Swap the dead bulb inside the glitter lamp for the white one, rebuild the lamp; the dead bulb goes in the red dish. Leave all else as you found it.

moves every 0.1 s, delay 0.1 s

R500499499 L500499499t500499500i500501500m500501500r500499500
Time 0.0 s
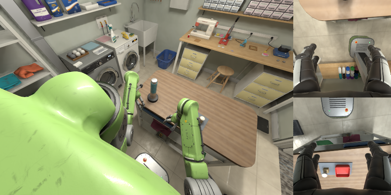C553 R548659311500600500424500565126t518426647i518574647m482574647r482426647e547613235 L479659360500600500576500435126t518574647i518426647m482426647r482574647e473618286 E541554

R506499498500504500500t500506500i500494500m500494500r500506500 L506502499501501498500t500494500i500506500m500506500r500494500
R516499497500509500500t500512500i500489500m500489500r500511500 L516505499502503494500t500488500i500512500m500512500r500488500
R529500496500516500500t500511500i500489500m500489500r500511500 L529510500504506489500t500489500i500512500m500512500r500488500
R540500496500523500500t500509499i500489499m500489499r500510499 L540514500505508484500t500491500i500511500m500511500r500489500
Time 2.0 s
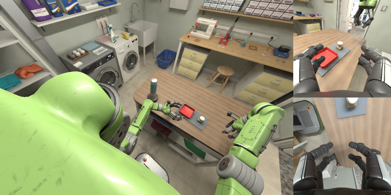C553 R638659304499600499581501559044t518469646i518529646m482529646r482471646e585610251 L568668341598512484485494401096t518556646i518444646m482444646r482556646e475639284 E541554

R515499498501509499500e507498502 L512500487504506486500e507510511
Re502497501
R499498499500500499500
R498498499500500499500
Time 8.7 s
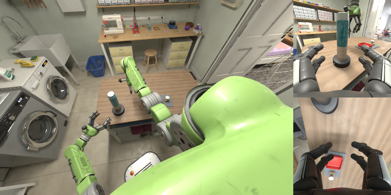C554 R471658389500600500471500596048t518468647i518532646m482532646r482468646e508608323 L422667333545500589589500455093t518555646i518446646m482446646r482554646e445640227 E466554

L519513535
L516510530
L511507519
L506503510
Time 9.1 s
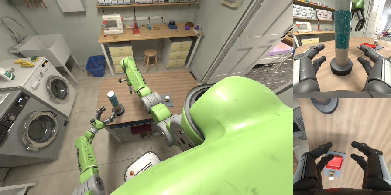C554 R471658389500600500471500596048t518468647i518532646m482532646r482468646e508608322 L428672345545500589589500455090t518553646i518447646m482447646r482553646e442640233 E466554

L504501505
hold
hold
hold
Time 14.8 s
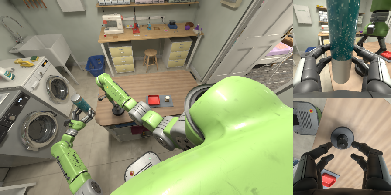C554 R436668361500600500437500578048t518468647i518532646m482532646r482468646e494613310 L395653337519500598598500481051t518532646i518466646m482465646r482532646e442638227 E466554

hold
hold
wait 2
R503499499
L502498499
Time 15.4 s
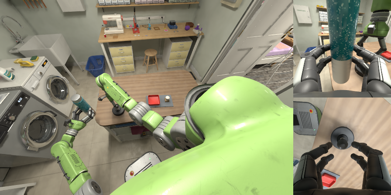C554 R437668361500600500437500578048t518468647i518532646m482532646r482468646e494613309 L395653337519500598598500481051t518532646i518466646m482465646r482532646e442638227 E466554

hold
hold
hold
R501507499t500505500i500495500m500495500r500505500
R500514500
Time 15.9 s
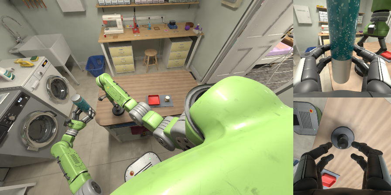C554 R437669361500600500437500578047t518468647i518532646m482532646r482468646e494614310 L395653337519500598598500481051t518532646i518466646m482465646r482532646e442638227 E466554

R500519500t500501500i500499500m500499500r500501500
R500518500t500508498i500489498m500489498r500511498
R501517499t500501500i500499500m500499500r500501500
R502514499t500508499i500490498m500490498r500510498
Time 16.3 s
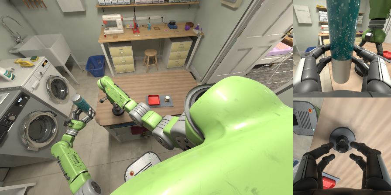C554 R436677361501600500437500578033t518475646i518524646m482524646r482476646e494616310 L395653337519500598598500481051t518532646i518466646m482465646r482532646e442638227 E466554

R502508499t500497501i500503501m500503501r500497501
hold
hold
Rt500499500
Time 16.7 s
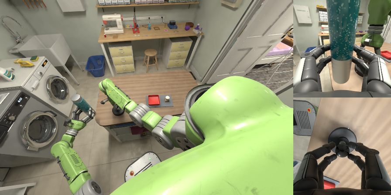C554 R437680361500600500437500578035t518474646i518525646m482525646r482475646e494617310 L395653337519500598598500481051t518532646i518466646m482465646r482532646e442638227 E466554

Rt500503500i500497500m500497500r500503500
Rt500509500i500491500m500491500r500509500
R501500499t500503499i500496499m500496499r500504499
Rt500512496i500482494m500482494r500518494
Rt500503500i500497500m500497500r500503500
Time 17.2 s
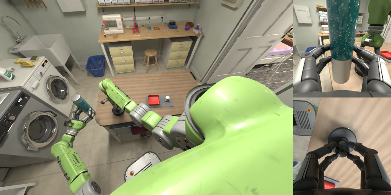C554 R436680361500600500437500578025t518479646i518520646m482520646r482480646e494617309 L395653337519500598598500481051t518532646i518466646m482465646r482532646e442638227 E466554

Ri500503501m500502501r500497501
Rt500506498i500489496m500488496r500512496
R502502499500497500500t500517492i500472487m500472487r500528487
R501503499500491500500t500518491i500469485m500469485r500530485e499496502
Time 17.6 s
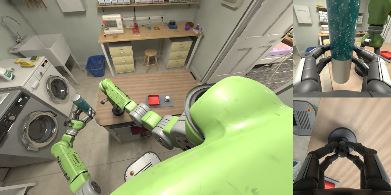C554 R436680361500600500437500578018t519483645i518518645m482518646r482483645e494617310 L395653337519500598598500481051t518532646i518466646m482465646r482532646e442638227 E466554

R502502499500473500500i500472486m500472486r500528486 L501498500
R502502498500454500500t499518491i500470484m500471484r500531483
R502502498500443500500t498520490i500466481m500469482r500535481
R502501498500441500500t498522489i500465480m500467481r500536479
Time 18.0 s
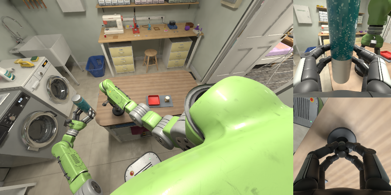C554 R436681362500600501409500541014t520485644i518515645m482514645r482484645e494616310 L395654337519500598598500481051t518532646i518466646m482465646r482532646e442638227 E466554

R502501498500442500500
R502501498500442500500
R502500498500441499500
R502500498500441499500
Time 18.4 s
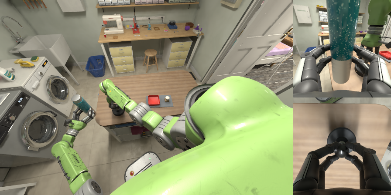C554 R436681361499600500408499460014t520485644i518515645m482514645r482485645e494614310 L395654338519500598598500481051t518532646i518466646m482465646r482532646e442638227 E466554

R502500499500442500500
R502500499500442500500
R502500499500442500500
R502500499500442500500
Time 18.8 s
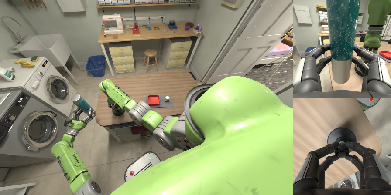C554 R436681361500600500469500405014t520485644i518515645m482514645r482485645e494612310 L395654338519500598598500481051t518532646i518466646m482465646r482532646e442638227 E466554

R502500499501443500500
R502500499501443500500
R502499499500442500500
R502499499500442500500
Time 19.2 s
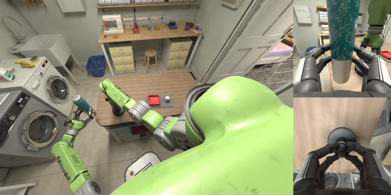C554 R436681361500600500549500413014t520485644i518515645m482514645r482485645e494610310 L395654338519500598598500481051t518532646i518466646m482465646r482532646e442638227 E466554

R501500499500443501500
R501500499500442501500
R501499499500442500500
R501499499500442500500
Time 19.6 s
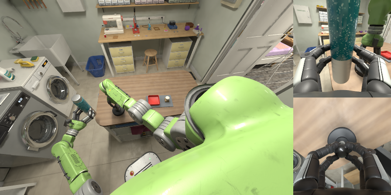C554 R436681361500600500595500468014t520485644i518515645m482514645r482485645e494608310 L395654338519500598598500481051t518532646i518466646m482465646r482532646e441638227 E466554

R501499499500443500500e500501501
R501500499500443501500
R501499499500442501500e500502501
R501499499500446500500t498521489i501465480m501467481r501535480 Le499497501
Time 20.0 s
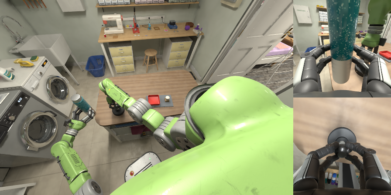C554 R436679361500600500582500558014t520485644i518515645m482514645r482485645e494606310 L395652338519500598598500481051t518532646i518466646m482465646r482532646e442638227 E466554

R501500498500466500500i501465480m501467481r501535479e499500501
R501500498500487500500i501465480m501467481r501535479 L501498499e499497501
Ri501465480m501467481r501535479e500504501 Le499498501
Ri501465480m501467481r501535479
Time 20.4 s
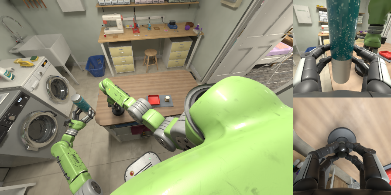C554 R436680361500600500551500586014t520485644i518515645m482514645r482485645e494607310 L395653337519500598598500481051t518532646i518466646m482465646r482532646e442637227 E466554

Ri501465480m501467481r501535479
Ri501465480m502467481r501535479
R501499498t499513494i501478489m501479490r501523489
R501497498t500502499i500496499m500496499r500504499
R501496498t500499500i500501500m500501500r500499500
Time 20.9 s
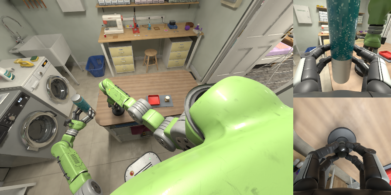C554 R437680361500600500551500586016t520485644i518516645m482515645r482484645e494607310 L395653337519500598598500481051t518532646i518466646m482465646r482532646e442637227 E466554

Rt500499500m500501500r500499500
R501497499500509501500t499498500i500501500m500501500r500499500
R501497499500530501500t499498500i500501500m500501500r500498500
R501498499500549500500t499494501i500505500m500506500r500494500
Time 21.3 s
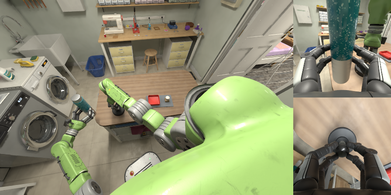C554 R437680361500600500559500580021t520482645i518519645m482518646r482482645e494607310 L395653337519500598598500481051t518532646i518466646m482465646r482532646e442637227 E466554

R501498499500557500500t499492501i500506500m500507500r500492500
R501499499500557500500i500507501m500507500r500494501
R502499499500557500500t500497501i500504501m500503501 Lt500473491i499541484m499541483r499461485
R502499499500558500500t500500501i500501501
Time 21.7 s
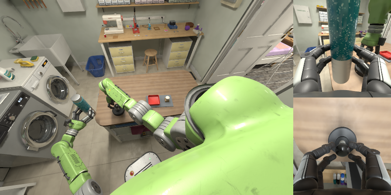C554 R436679361500600500600500502036t519474646i518526646m482525646r482475646e494611310 L395653337519500598598500481051t518532646i518466646m482466646r482532646e442637227 E466554

R502499499500558500500
R501499499500557500500
R501499499500557500500
R501499499500557500500
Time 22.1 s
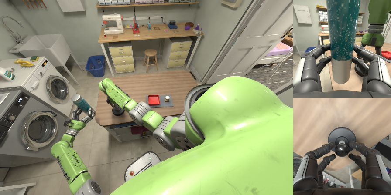C554 R436679361500600500569500427035t519475647i518525647m482525647r482474646e494614310 L395653337519500598598500481051t518532646i518466646m482466646r482532646e442637227 E466554

R501500499500558500500
R501499500500558500500
R502499499500557500500
R502499499500557500500
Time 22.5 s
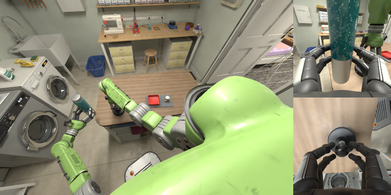C554 R436679361500600500492500400035t519475647i518525647m482525647r482474646e494616310 L395653337519500598598500481051t518532646i518466646m482466646r482532646e442637227 E466554

R502500499500557500500
R501499499500558501500
R501499499500557501500
R501498499500557500500
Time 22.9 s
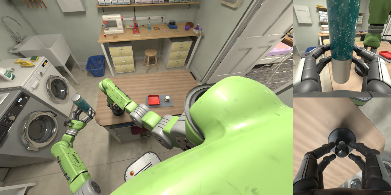C554 R436679361500600500421500439034t519475647i518525647m482525647r482474646e495619309 L395653337519500598598500481051t518532646i518466646m482466646r482532646e442637227 E466554

R501499499499558500500
R502499499499558500500
R502499500500557500500
R501499500500557500500
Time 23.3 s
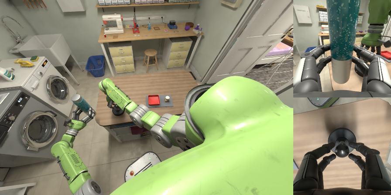C554 R437679361500600500402500518034t519475647i518525647m482525647r482474646e494620310 L395653337519500598598500481051t518532646i518466646m482466646r482532646e442637227 E466554

R501499499500557500500
R502499499500549500500
R502499499500528500500
hold
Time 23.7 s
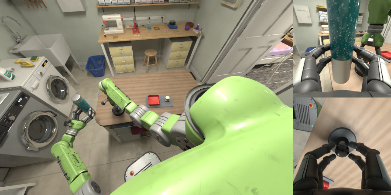C554 R437679361500600500433501574034t519475647i518525647m482525647r482474646e494621310 L395653337519500598598500481051t518532646i518466646m482466646r482532646e442637227 E466554

hold
R501500499t500502500i500498500m500498500r500501500
R501500499501500501500t500505500i500495500m500495500r500504500
Rt500505500i500495500m500495500
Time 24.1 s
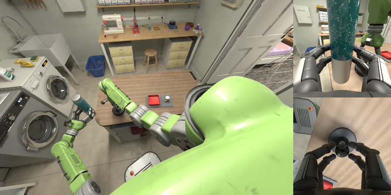C554 R436680361500600500433500575031t519477647i518524647m482523647r482476646e494622310 L395653337519500598598500481051t518532646i518466646m482466646r482532646e442637227 E466554

R502500499500499500500t500505500i500495500m500495500r500504500
R502500499500497500500t500505500i500495500m500495500r500504500
R501500499500491500500i500496500r500504500
R501500499500473500500t500501500i500499500m500500499r500504500
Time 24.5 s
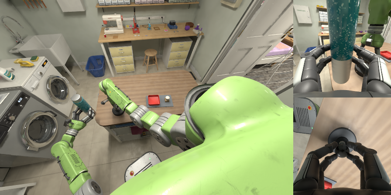C554 R436680361500600500429500571020t519482647i518519647m482519647r482480646e494622310 L395653337519500598598500481051t518532646i518466646m482466646r482532646e442637227 E466554

R501500499500454500500t500506498i500491497m500492497r500507498
R502500499500445500500t500515494i500478491m500479491r500520492
R501500499500443500500t500522490i500470485m500470486r500528486e500492501 Le499501501
R501499499500442500500t499518491i500474487m500473488r500524488
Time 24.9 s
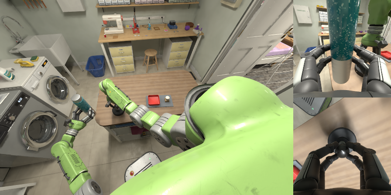C554 R436680361500600500400500506015t519485646i518516646m482516646r482483646e494620310 L395653337519500598598500481051t518532646i518466646m482466646r482532646e442638227 E466554

R502499499501442500500t499515493i500478490m500478491r500521491
R502499498501443500500t499513495i500481492m500482493r500517493
R501499499500443500500t499512495i500482492m500483493r500516493
R501499499500442500500t499511495i500483493r500515494
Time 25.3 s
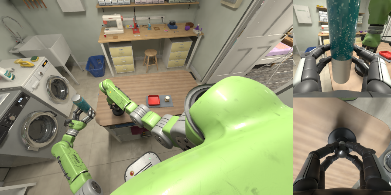C554 R436681361500600500429500430015t519485646i518516646m482516646r482483646e494619310 L395653337519500598598500481051t518532646i518466646m482466646r482532646e442638227 E466554

R502499499500442500500i500485493m500485494r500515494
R501499499500442500500t499511496i500485494r500514495
R501499499500442500500i500484494m500484494r500516494
R501499499501442500500t499513495i500482493m500482493r500517493
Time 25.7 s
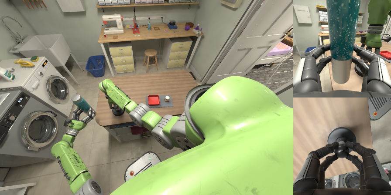C554 R436680361500600500505500400016t519484646i518516646m482516646r482483646e494617310 L395653337519500598598500481051t518532646i518466646m482466646r482532646e442638227 E466554

R501499499501443500500
R501499499500443500500t499512495i500483493m500483493r500516493
R501499499500443500500i500484493m500484494r500516494
R501499499500442501500
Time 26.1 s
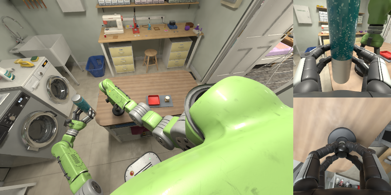C554 R436680361500600500577500436015t519485646i518516646m482516646r482483646e494615310 L395653337519500598598500481051t518532646i518466646m482466646r482532646e442638227 E466554

R501499498500442501500
R501499498501442500500t499511495m500485494r500515494
R501499498501442500500
R501499498500442500500
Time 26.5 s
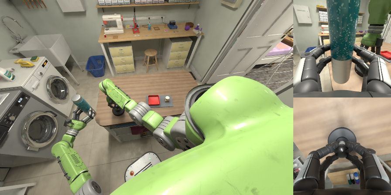C554 R436680361500600500599500515016t519484646i518516646m482516646r482483646e494613309 L395653337519500598598500481051t518532646i518466646m482466646r482532646e442638227 E466554

R501499498500443500500t499512495i501483493m501483493r501516493
R501499498500443500500t499513495i501481492m501482493r501518493
R501499498500446500500t499514494m501481492r501518492
R501499498500465500500m501481492r501518492 Li499541483m499541483r499461485
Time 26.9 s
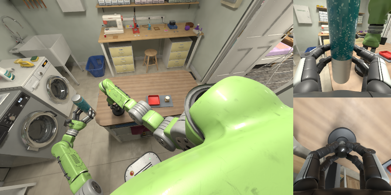C554 R436680361500600500557500582015t519485646i518516646m482516646r482483645e494610310 L395653337519500598598500481051t518532646i518466646m482466646r482532646e442638227 E466554

Rm501481492 Li499541483m499541483r499461485
R501499498500498501500 Li499541483m499541483r499461485
Re498490503 Li499541483m499541483r499461485
Re497490503 Li499541483m499541483r499461485
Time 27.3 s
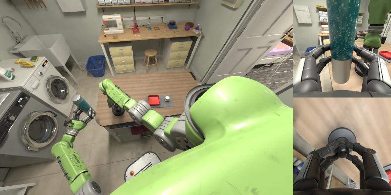C554 R436680361500600500547500588015t519485646i518516646m482516646r482483645e494609309 L395653337519500598598500481051t518533646i518466646m482466646r482532646e442638227 E466554

Re498493502 Li499541483m499541483r499461485e498501501
Li499541483m499541483r499461485
Li499541483m499541483r499461485
Li499541483m499541483r499461485
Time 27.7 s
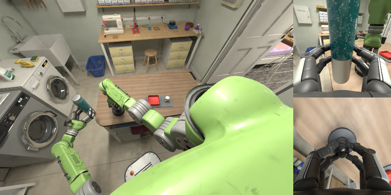C554 R436680361500600500547500588015t519485646i518516646m482516646r482483645e494608310 L395653337519500598598500481051t518533646i518466646m482466646r482532646e442639227 E466554

Rt499510496i501485494m501486495r501513495 Li499541483m499541483r499461485
R501497498t500503499i500495499m500495499r500505499 Li499541483m499541483r499461485
R501496498t500499500i500501500m500501500r500499500 Li499541483m499541483r499461485
Rt500499500i500501500m500501500r500499500 Li499541483m499541483r499461485
R501496499500504500500t500498499i500501499m500501499r500498499 Li499541483m499541483r499461485
R502497499500524500500t500498499i500501499m500501499r500498499 Li499541483m499541483r499461485
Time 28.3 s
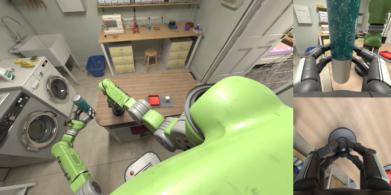C554 R436680361500600500547500588020t519483646i518519647m482519647r482482646e494607309 L395653337519500598598500481051t518533646i518466646m482466646r482532646e442639227 E466554

R502498499500545500500t500494500i500505499m500505499r500494500 Li499541483m499541483r499461485
R502499499500555500500t499493501i500507500m500506500r500491501 Li499541483m499541483r499461485
R501499499500557500500i500507500r500494501 Li499541483m499541483r499461485
R501499499500558500500i500503501r500498501 Li499541483m499541483r499461485
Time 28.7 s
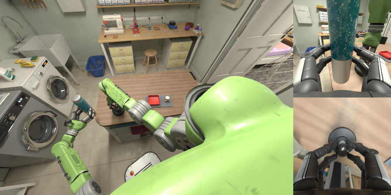C554 R436679361500600500590500543032t519477646i518524646m482524646r482475646e494610310 L395653337519500598598500481051t518533646i518466646m482466646r482532646e442639227 E466554

R501499500500558500500 Li499541483m499541483r499461485
R501499500500557501500 Li499541483m499541483r499461485
R502499499500557501500i500499500 Li499541483m499541483r499461485
R502499498500557500500 Li499541483m499541483r499461485
